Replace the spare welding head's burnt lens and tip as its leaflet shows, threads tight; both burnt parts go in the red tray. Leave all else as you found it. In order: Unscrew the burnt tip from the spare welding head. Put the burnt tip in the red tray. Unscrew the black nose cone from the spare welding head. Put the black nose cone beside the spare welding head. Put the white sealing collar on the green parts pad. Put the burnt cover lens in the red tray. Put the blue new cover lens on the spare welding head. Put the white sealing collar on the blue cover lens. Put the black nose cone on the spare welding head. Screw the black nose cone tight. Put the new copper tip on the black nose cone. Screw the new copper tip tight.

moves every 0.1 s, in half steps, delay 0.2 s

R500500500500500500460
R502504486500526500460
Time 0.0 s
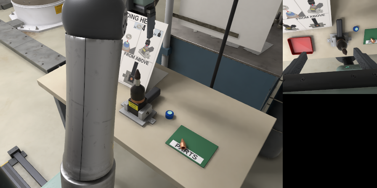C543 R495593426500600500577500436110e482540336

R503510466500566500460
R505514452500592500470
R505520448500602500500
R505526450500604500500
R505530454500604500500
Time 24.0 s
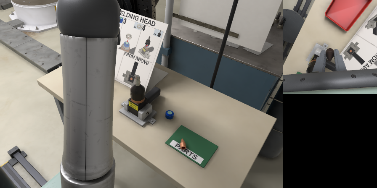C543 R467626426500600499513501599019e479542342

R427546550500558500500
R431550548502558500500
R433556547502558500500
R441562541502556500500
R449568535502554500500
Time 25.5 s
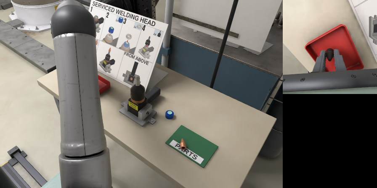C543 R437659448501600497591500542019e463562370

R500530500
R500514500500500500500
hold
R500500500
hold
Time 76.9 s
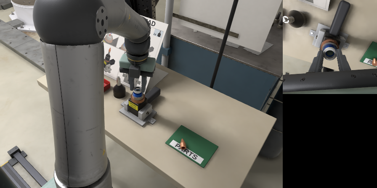C543 R497639405500600500597500476031e476537328

hold
hold
R500500500
hold
hold
hold
R500500500500500500535
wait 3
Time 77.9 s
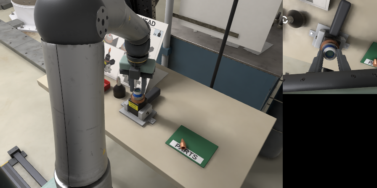C543 R497640405500600500597500476049e476537329

R500494500
R500478500
R496466506500490500500
R482466522500468500500
R467480543500442500500
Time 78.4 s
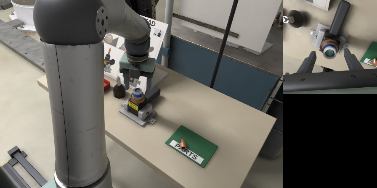C543 R497636405500600500597500477066e476536327

R449498565500416500500
R440514579500402500500
R438524581500400500500
R443528569500408500500
R459528551500428500500
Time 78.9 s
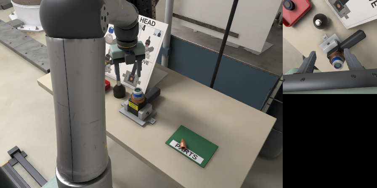C543 R483636423500600500584500555066e475541340

R477522531502454500500
R490512514502480500500
hold
hold
hold
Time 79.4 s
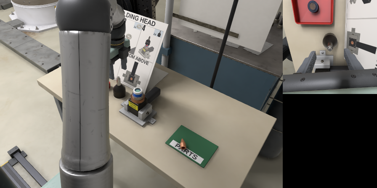C543 R477640431500600500557500582066e475545348

R500522500
R500546500
R500566500
R500576498
R500572500
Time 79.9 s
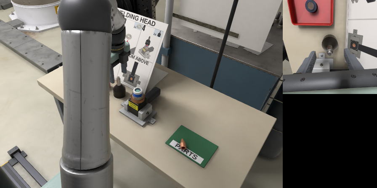C543 R477651431500600500557500582066e476547352

R500562500
R500544498
R500530498
R500514500
hold
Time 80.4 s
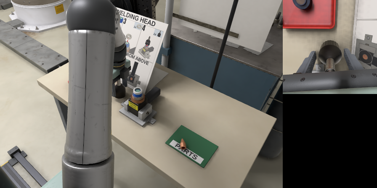C543 R477665431500600500557500582066e476551358

hold
R500500500500500500460
R500500500500500500460
R500500500500500500460
R500500500500500500490
R500496500500500500490
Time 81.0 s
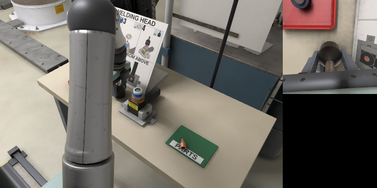C543 R477665431500600500557500582051e477552359

R500480500500498500490e492492490
R502458500500492500500
R506432494500468500500
R512414486500444500500
R521408472500432500500
R531414459500430500500
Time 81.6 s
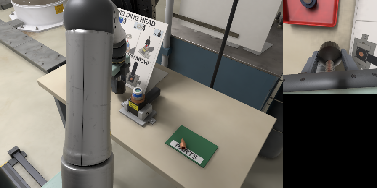C543 R478653430500600500542500591051e477547351

R541424447498428500500
R547434439498428500500
R551446435500430500500
R551458433500432500500
R545482443498444500500
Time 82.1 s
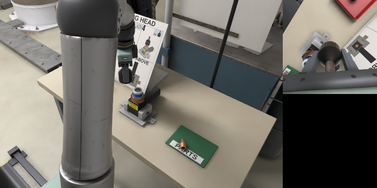C543 R488632416500600500475500597051e480538331

R533502459498458500500
R518522480500476500500
R506530492500490500500
R500522500
hold
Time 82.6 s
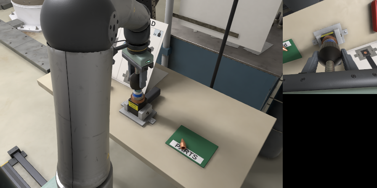C543 R497632404500600500439500579051e480536324

hold
hold
R500500500
R500502500
R500506500
R500508500
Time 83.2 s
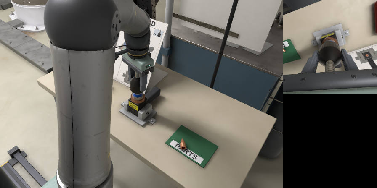C543 R497634404500600500439500579051e481536325

R500508500
R500508500
R500508500
R500510500
R500510500
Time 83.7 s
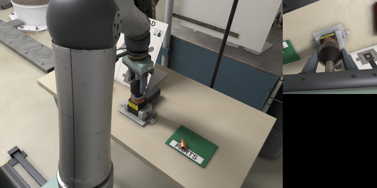C543 R497636405500600500439500579051e481536326

R500510500
R500508500
R500508500
R500508500
R500510500
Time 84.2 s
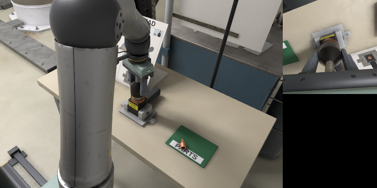C543 R497639405500600500439500579051e482537327

R500510500
R500508500
R500506500
hold
hold
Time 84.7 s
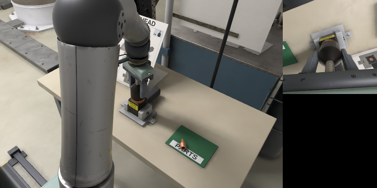C543 R497641405500600500439500579051e482537328

R500502500500550500500
R500500500500600500500
R500500500500614500500
R500500500500616500500
R500500500500616500500
R500500500500616500500
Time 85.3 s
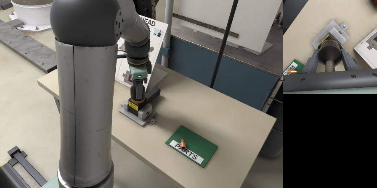C543 R497641405500600500505500600051e481537328

R500500500500616500500
R500500500500616500500
R500500500500616500500
R500500500500616500500
R500500500500616500500
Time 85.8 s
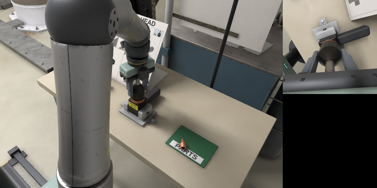C543 R497641405500600500596500528051e479537328

R500500500500616500500
R500500500500616500500
R500500500500616500500e486500504
R500500500500616500500
R500500500500616500500
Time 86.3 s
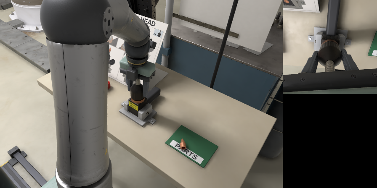C543 R497641405500600500575500434051e477537329

R500500500500616500500
R500500500500616500500
R500500500500616500500
R500500500500616500500
R500500500500616500500
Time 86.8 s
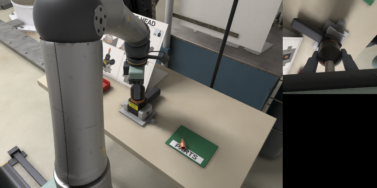C543 R497641405500600500474500404051e474537330

R500500500500608500500
R500500500500566500500
R500500500500522500500
hold
hold
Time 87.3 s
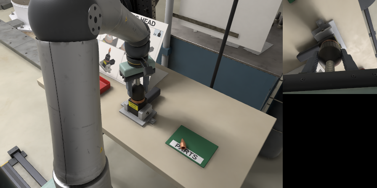C543 R497642405500600500410500457051e473537330

R500500500500500500510
hold
hold
hold
R500500500500492500500
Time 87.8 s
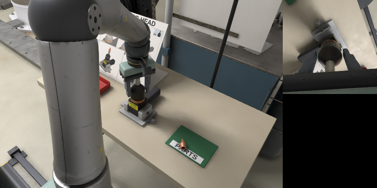C543 R497642405500600500410500457061e473537330

R500500500500450500500
R500500500500406500500
R502500500500388500500
R500500500500384500500
R500498500500384500500
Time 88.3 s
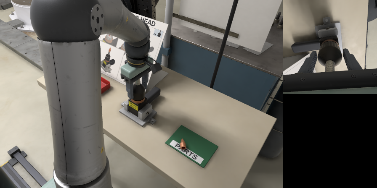C543 R497642405500600500460500409061e474537330

R500498498500384500500
R500500500500386500500
R500500500500386500500
R500500500500384500500
R500500500500384500500
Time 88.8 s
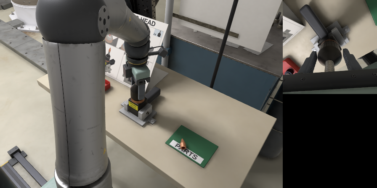C543 R497641404500600500565500424061e477537329

R500500500500384500500
R500500500500384500500
R500500500500384500500
R500500500500384500500
R500500500500384498500
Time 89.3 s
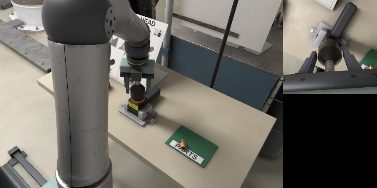C543 R497641404500600500597500525061e479537328

R500500500500384498500
R500500500500384500500e500502500
R500500500500386500500
R500500500500384500500
R502500500500384500500
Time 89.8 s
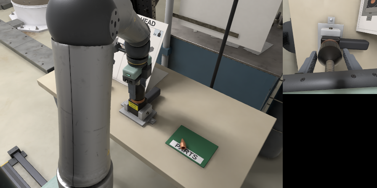C543 R497641405500600500531500595061e480537328

R500500500500384500500
R500500500500392500500
R500500500500434500500
R500500500500478500500
hold
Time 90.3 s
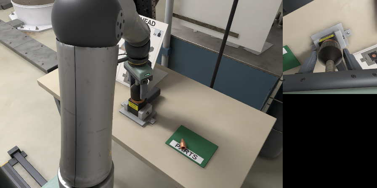C543 R497641405500600500440500580061e482537328

hold
R500500500500502500460
R500500500500500500460
R500500500500500500460
R500500500500500500490
